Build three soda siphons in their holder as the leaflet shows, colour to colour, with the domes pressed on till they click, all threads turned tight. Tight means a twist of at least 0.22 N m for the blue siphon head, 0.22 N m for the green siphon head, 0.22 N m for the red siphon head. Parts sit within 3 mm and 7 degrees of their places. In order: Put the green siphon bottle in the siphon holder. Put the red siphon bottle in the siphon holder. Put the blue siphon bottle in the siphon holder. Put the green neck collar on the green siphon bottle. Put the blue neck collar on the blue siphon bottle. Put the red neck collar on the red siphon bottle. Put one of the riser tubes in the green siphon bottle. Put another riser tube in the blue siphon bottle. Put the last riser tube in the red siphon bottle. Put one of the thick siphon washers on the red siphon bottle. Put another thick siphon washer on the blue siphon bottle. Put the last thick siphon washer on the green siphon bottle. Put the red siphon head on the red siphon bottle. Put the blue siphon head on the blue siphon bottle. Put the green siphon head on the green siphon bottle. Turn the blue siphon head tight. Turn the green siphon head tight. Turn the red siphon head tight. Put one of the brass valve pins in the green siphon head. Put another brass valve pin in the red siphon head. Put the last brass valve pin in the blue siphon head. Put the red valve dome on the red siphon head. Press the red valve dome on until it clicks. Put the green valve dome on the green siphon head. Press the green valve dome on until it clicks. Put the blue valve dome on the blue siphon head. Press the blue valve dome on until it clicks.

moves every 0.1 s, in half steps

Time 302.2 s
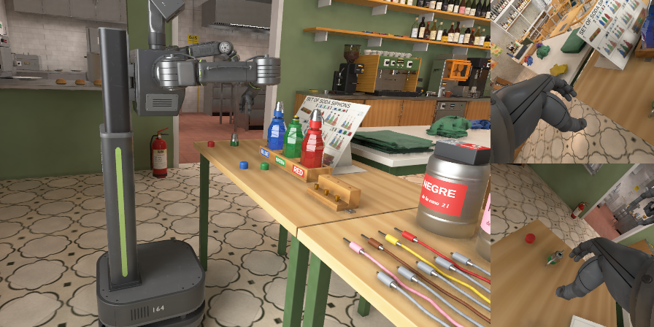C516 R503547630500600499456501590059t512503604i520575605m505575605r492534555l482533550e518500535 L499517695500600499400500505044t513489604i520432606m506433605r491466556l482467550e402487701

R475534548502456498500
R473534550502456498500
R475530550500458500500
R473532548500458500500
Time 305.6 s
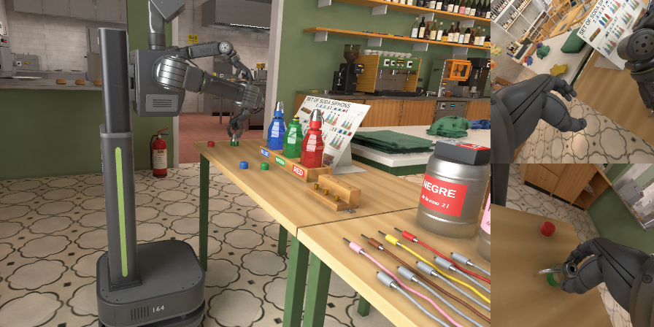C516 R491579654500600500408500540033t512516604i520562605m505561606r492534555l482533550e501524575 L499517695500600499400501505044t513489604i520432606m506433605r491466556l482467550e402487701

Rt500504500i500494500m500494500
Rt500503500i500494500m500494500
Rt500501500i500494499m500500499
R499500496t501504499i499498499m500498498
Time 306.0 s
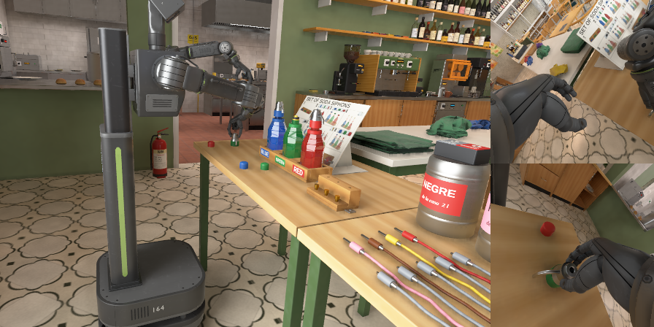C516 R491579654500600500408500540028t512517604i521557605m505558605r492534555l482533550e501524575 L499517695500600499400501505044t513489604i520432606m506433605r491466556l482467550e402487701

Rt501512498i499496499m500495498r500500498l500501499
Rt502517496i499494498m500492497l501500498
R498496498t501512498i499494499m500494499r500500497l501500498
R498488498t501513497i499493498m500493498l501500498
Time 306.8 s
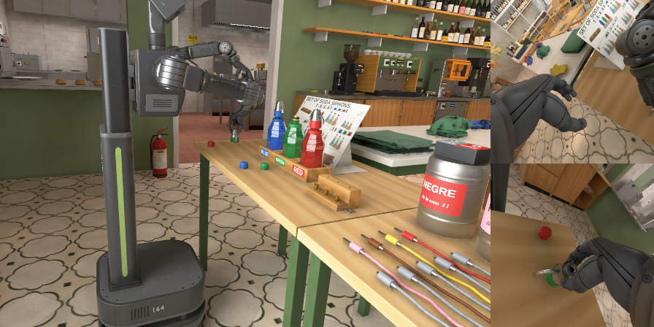C516 R491573654500600500408500540026t512519604i520557605m506557605r492534550l482533545e502521575 L499517695500600499400501505044t513489604i520432606m506433605r491466556l482467550e402487701

R499468496t501517496i499492498m499492497r500500498l500501498
R498480498t502518495i499491498m499491497r500501498
R498490498m500491497
Rl500501499
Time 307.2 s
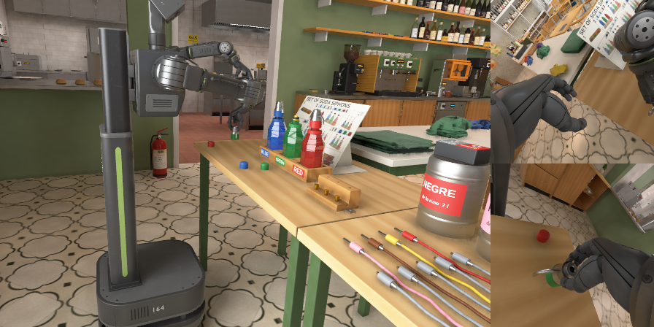C516 R491570654500600500408500540025t513519604i520558605m505557605r492534548l482534544e503520574 L499518695500600499400501505044t513489604i520432606m506433605r491466556l482467550e402487701

Rr499501499
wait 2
R499492496e499486504 L498492498e504492501
R498480498e499474504 L498480498e504480501
R498464498e497462504 L498464498e502466500
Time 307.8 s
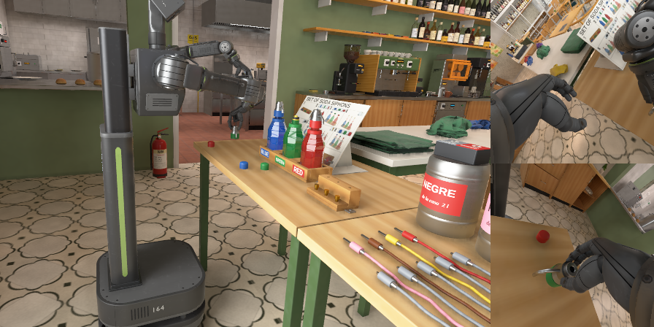C516 R491569654500600500408500540025t513519604i520558605m505557605r491535548l482535543e503518574 L499516695500600499400500505044t513489604i520432606m506433605r491466556l482467550e402486701

R498450498e497454504 L499450496e504454501
R499438496e497444504 L499438496e504446499
R499432496e500440502 L499432496e504442499
R499436496e499444504 L499438496e504444499
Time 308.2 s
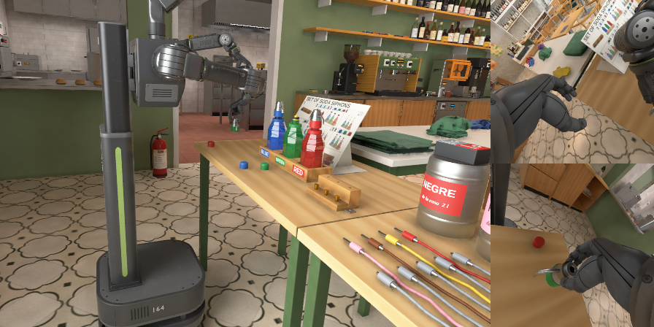C516 R491559654500600500408500539025t513519604i520558605m505557605r491535548l482535543e503508574 L499506695500600499400500505044t513489604i520432606m506433605r491466556l482467550e402477701

R498444498t501517496r500501499e497448504 L498444498e504448499
R498452498e497454504 L498452498e502452500
R498452498e497454504 L498452498e504452501
R498450498e497452504 L499450496e504452501
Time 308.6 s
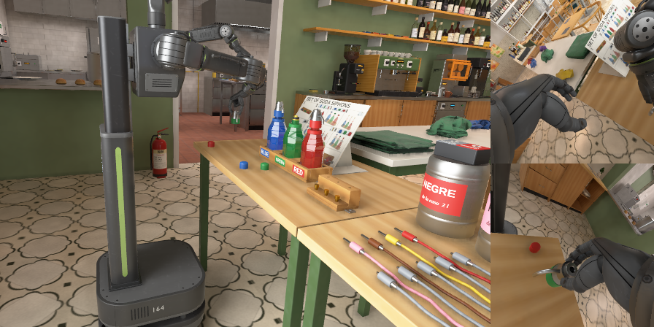C516 R491550654500600500408500540025t513519604i520557605m505557605r491536547l482535543e503499574 L499497695500600499400500505044t513489604i520432606m506433605r491466556l482467550e402468701

R499448496e497452504 L499450496e504452501
R499444496e497450504 L499446496e504448501
R499446496e497448504 L498446498e502446500
R498442498e497446504 L498442498e502444498
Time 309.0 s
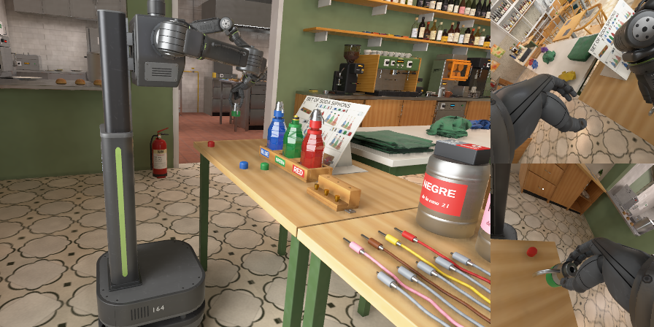C516 R491540654500600500408500540025t512519604i520557605m505557605r491536547l482535543e503490574 L499488695500600499400500505044t513489604i520432606m506433605r491466556l482467550e402458701

R498448498e497450504 L499448496e504450501
R498454498e495454505 L499454496e502452500
R499466496e495462505 L499466496e502460502
Le502474500
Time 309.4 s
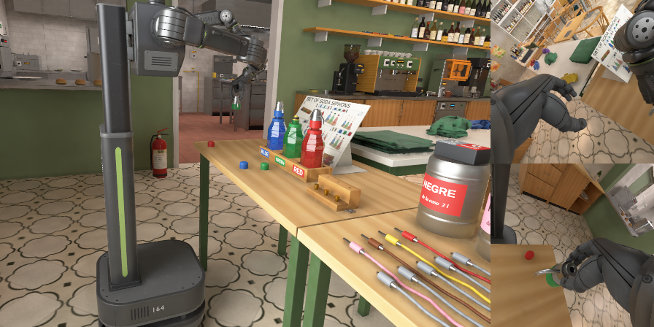C516 R491532654500600500408500540025t512519604i520557605m505557605r491536547l482535543e503481574 L499480695501600499400501505044t513489604i520432606m506433605r491466556l482467550e402450701

hold
R498496498
hold
hold
hold
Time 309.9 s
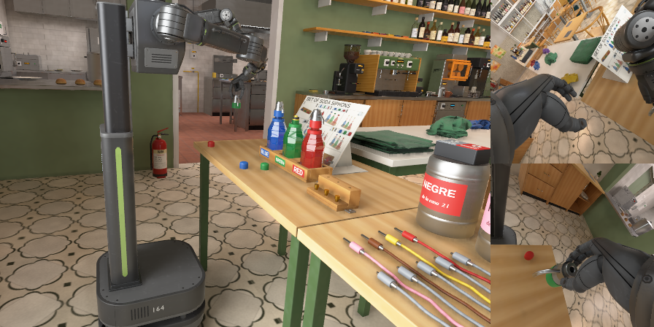C516 R491532654500600500408500540025t512519604i520557605m505557605r491536547l482535543e503480574 L499479695500600499400501505044t513489604i520432606m506433605r491466556l482467550e402448701

R501496494500502500500
R523492488500510500500
R566484473500526500500e525484466
R619472449500548500500e545466431
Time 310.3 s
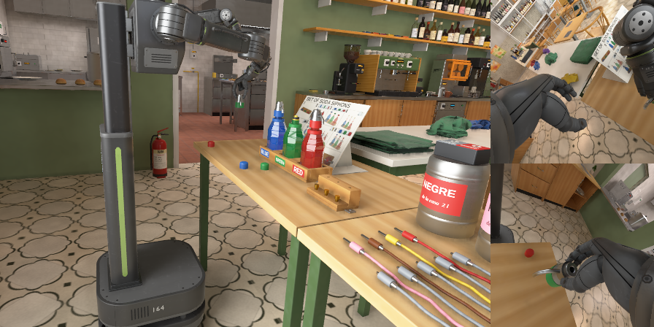C516 R498530652500600500412500548025t512519604i520557605m505557605r491536547l482535543e505480572 L499479695501600499400501505044t513489604i520432606m506433605r491466556l482467550e402448701

R671454420500572500500e560450397
R703432391500590500500e561436369
R716412365500602498500e551420355 Le502502500
R706398351500606498500e533412352
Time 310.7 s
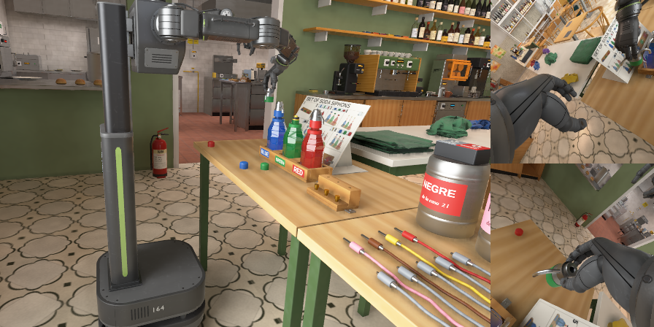C516 R535519632500600500451500587025t512519604i520557605m505557605r491536547l482535543e516469550 L499479694500600499400500505044t513489604i520432606m506433605r491466556l482467550e402448701

R676396351500598500500e514412368
R629412373500580500500e501430396
R579442415500552500500e497452440
R534472457e498480475
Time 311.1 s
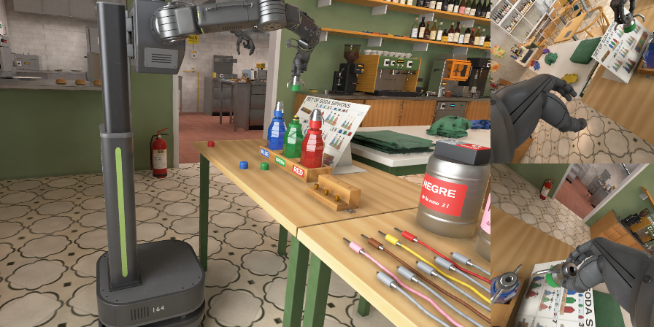C516 R556505612499600501495499600025t512519604i520557605m505557605r491536547l482535543e517455529 L499479694501600499400501505044t513489604i520432606m506433605r491466556l482467550e402449701

L498498500
hold
hold
hold
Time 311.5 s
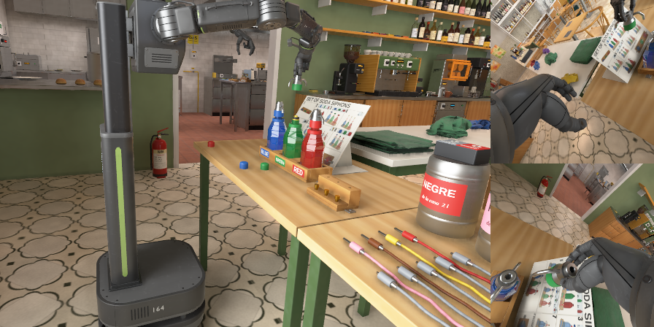C516 R557505611500600500496500600025t512519604i520557605m505557605r491536547l482535543e517455528 L499479695500600499400500505044t513489604i520432606m506433605r491466556l482467550e402448701

hold
hold
R496498499
hold
hold
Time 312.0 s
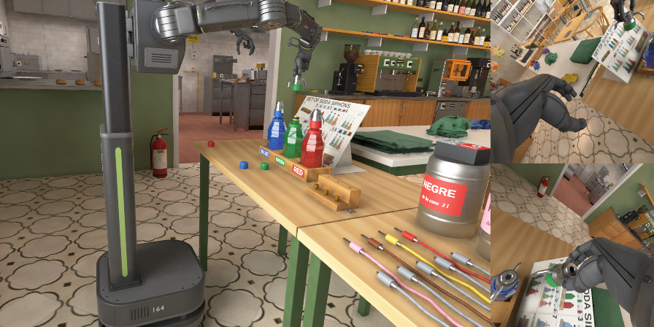C516 R557505612500600500496500600025t512519604i520557605m505557605r491536547l482535543e517455528 L499479695500600499400500505044t513489604i520432606m506433605r491466556l482467550e402448701

hold
R497500485500514500500
R495504473500528500500
R492508464500538500500
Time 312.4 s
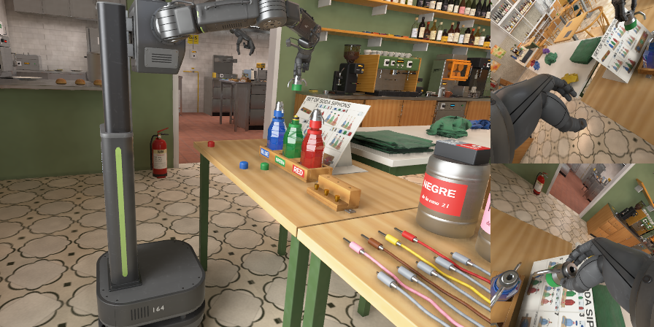C516 R557505610500600500503500600025t512519604i520557605m505557605r491536547l482535543e517453525 L499479695500600499400500505044t513489604i520432606m506433605r491466556l482467550e402448701

R493510460500542500500
R493510460500544500500e486464463
R495510460500544500500
R493510460500542500500
